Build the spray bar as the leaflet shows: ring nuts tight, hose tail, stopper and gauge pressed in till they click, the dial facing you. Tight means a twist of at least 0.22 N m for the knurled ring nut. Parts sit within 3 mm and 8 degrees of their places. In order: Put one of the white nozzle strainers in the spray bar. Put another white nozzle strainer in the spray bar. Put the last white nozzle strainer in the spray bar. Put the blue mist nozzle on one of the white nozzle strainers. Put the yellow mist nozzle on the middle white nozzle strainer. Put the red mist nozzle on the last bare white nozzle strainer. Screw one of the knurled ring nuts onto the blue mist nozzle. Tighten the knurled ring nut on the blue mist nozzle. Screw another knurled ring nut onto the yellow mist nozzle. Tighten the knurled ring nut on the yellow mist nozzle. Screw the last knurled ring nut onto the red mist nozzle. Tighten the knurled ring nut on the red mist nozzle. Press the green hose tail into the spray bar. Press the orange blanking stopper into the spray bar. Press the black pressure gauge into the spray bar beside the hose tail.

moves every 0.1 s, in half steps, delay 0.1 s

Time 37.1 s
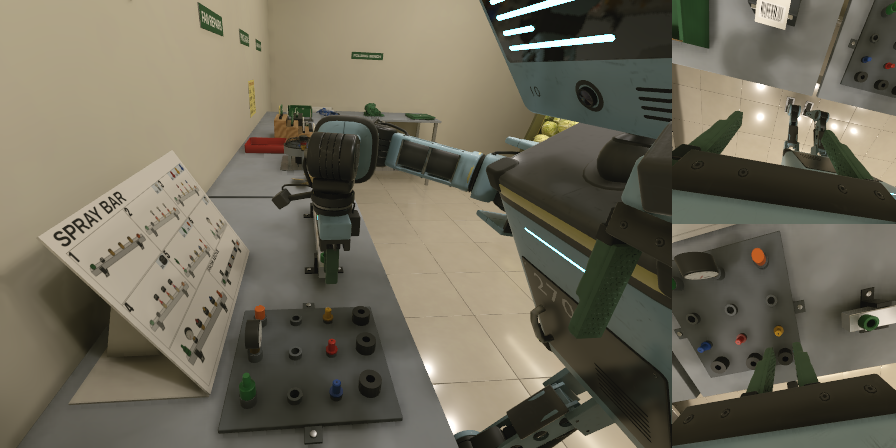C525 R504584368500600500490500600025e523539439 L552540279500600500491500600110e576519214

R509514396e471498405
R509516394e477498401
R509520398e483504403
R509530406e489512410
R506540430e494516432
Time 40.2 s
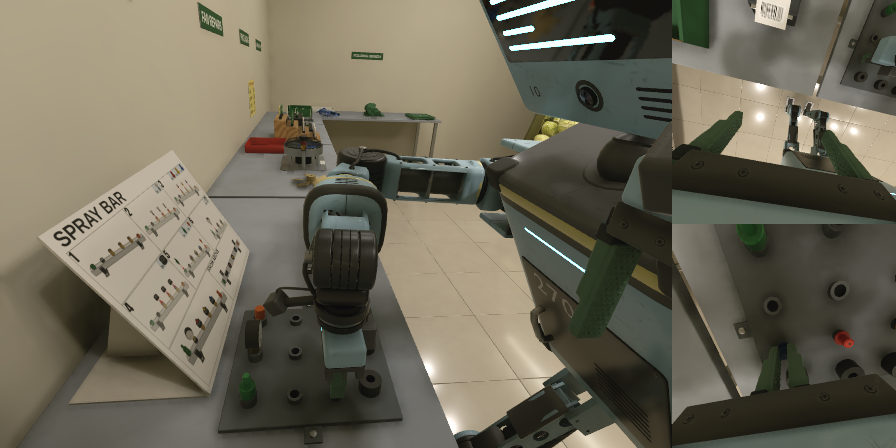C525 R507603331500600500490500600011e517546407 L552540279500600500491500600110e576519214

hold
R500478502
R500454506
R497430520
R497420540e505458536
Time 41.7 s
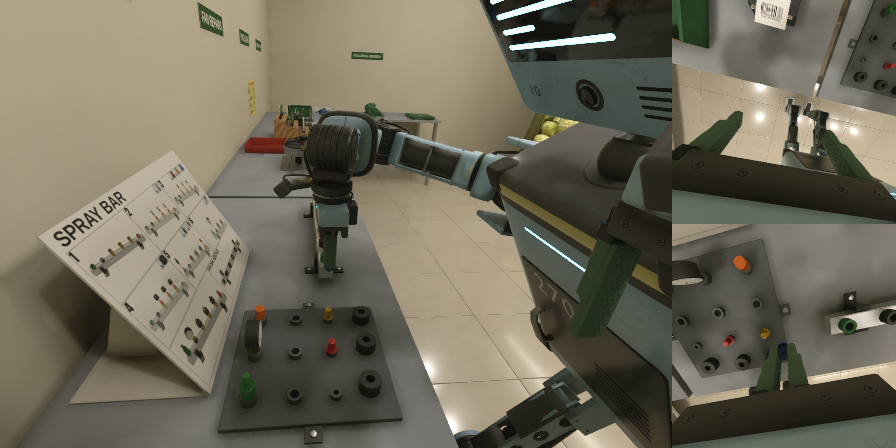C525 R503581387500600500490500599011e533539457 L552540279500600500491500600110e576519214

R489492606e554508568
R489492606e556506562
R491492606
R491492606500500498500
R489492604
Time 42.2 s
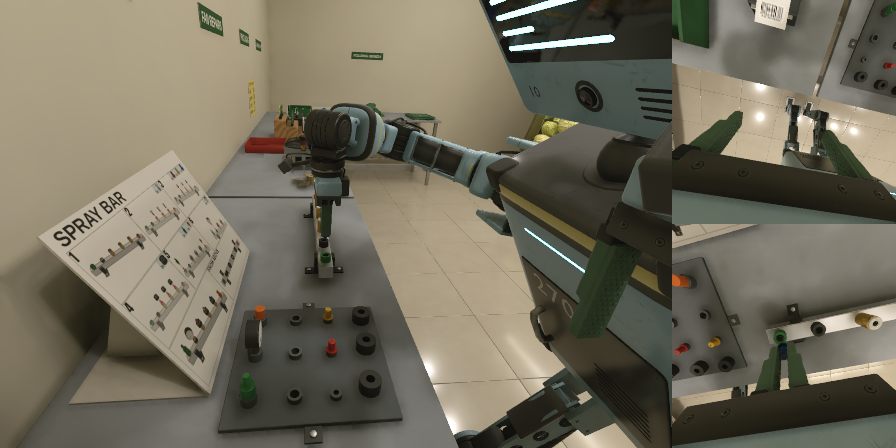C525 R500579417500600500490500599011e549541473 L552540279500600500491500600110e576520214

R489492606
R489492606
R491492606
R491492606e541500521
R489492606e537498519
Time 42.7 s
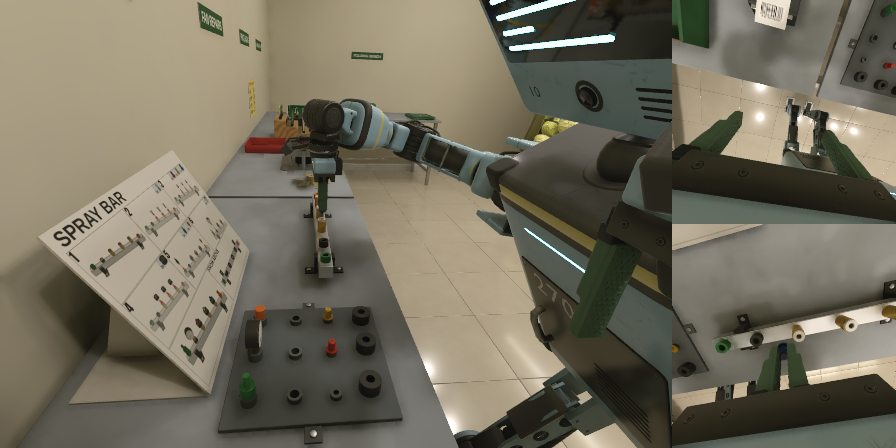C525 R498577446501600500490500599011e562543482 L552540279500600500491500600110e576520214

R489492606e530500515
R491492606
R491492606
R489494606
R489502600
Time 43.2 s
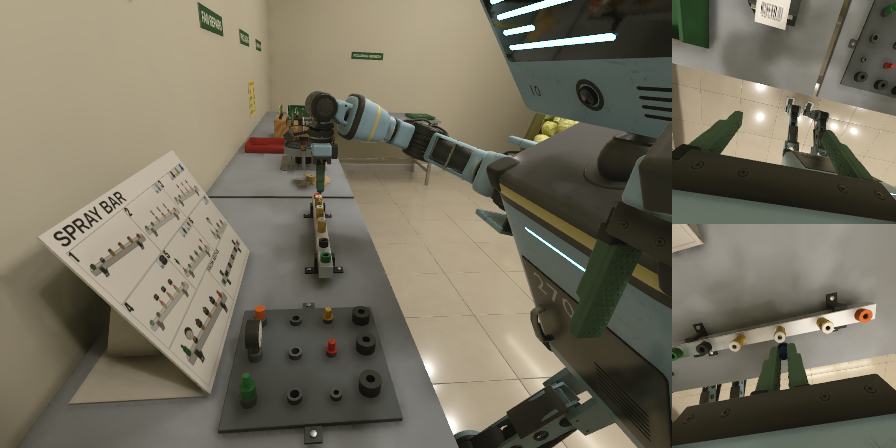C525 R495575475501600499490501599011e567544485 L552540279500600500491500600110e576519214

R491514590
R494528558
R495534524
R498524506
hold
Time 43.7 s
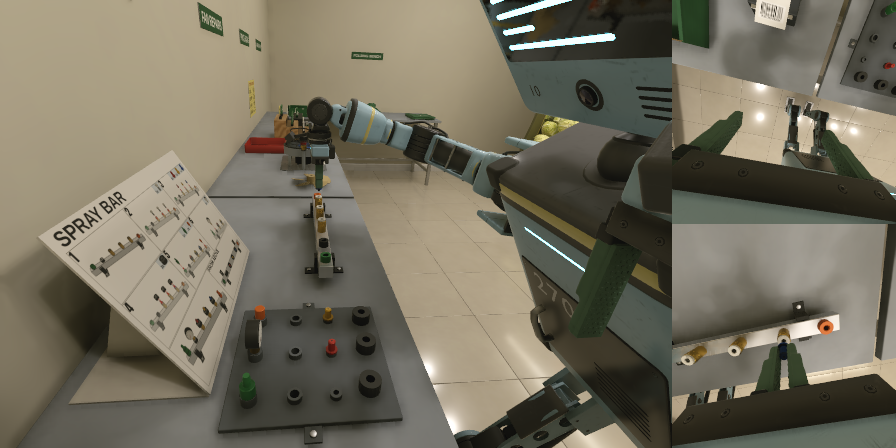C525 R494581489501600500490500600011e568545485 L552540279500600500491500600110e576519214

hold
hold
R498510498
R498522498
R500524500
R500520500
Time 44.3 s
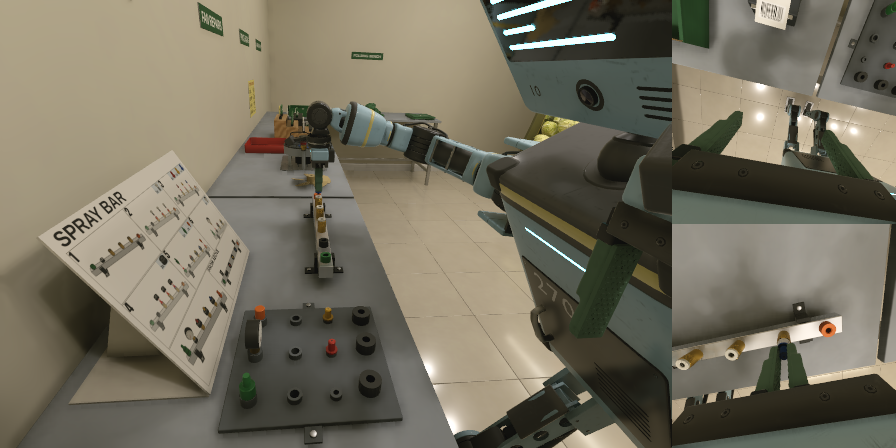C525 R494584489501600500490500600011e568546485 L552540279500600500491500600110e576519214

R500512500
hold
hold
R500502500500500500514
hold
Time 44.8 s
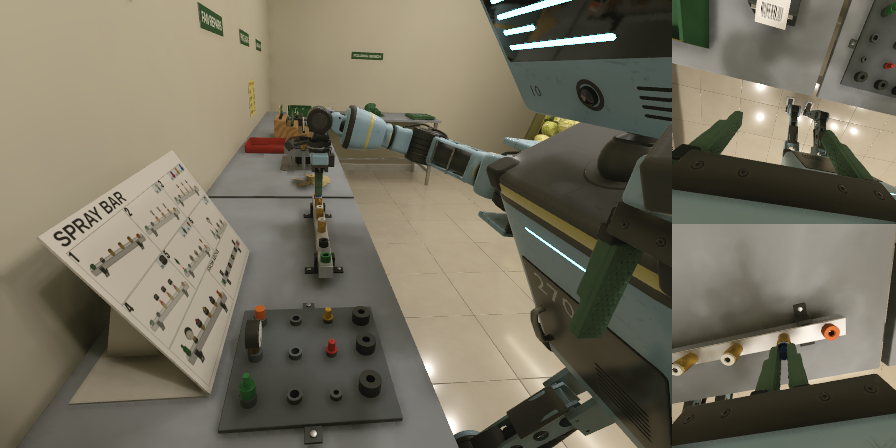C525 R494586489500600500490500600013e569547485 L552540279500600500491500600110e576519214

hold
hold
R500486500
R500466500
R500440492
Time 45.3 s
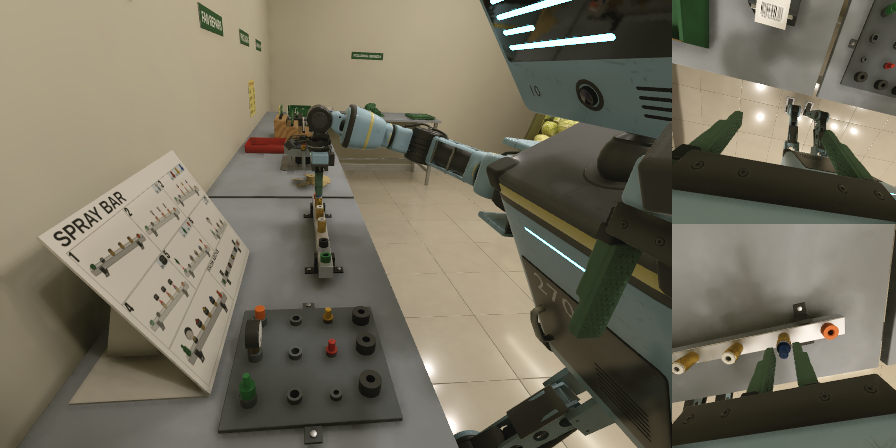C525 R494583489500600500490500600025e568546485 L552540279500600500491500600110e576519214

R501416482e486474492 Le500500500
R503424458e488474492
R506462424
R509496402
R511514396
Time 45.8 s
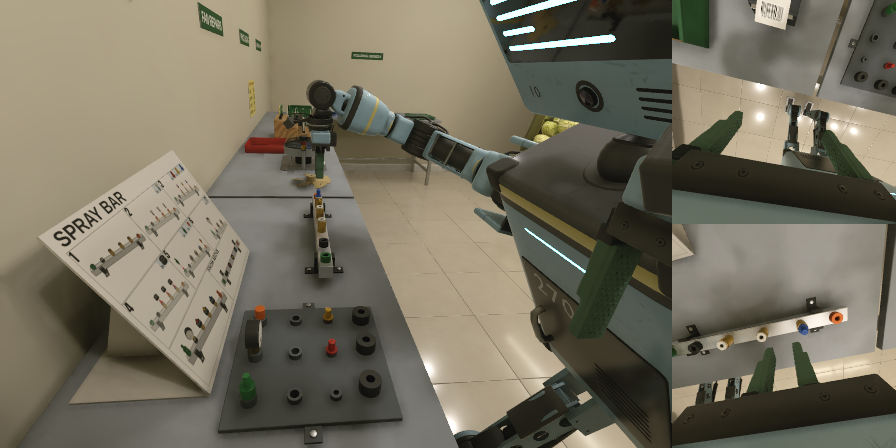C525 R495569473500600500490500599025e566542484 L552540279500600500491500600110e576520214

R511520394
R509522392
R509522392e482496489
R509524392
R509522394
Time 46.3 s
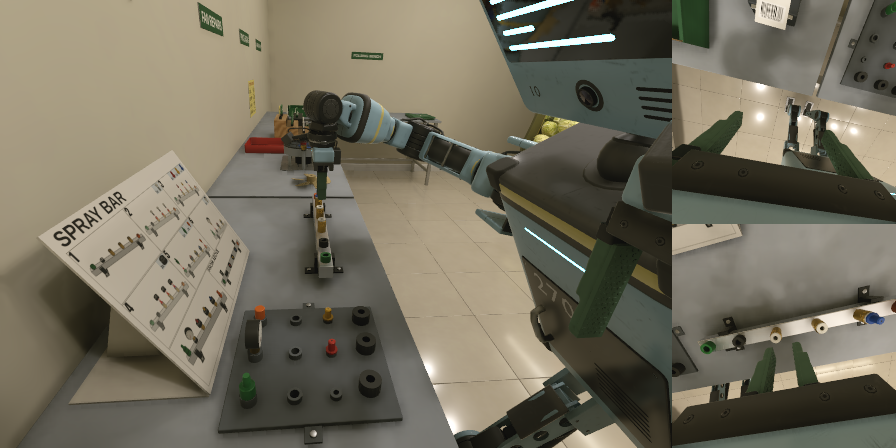C525 R498575441500600501490499599025e561542481 L552540279500600500491500600110e576519214

R511522394
R511520394
R509522394e451496466
R509522394e447494460
R509522394e445494454
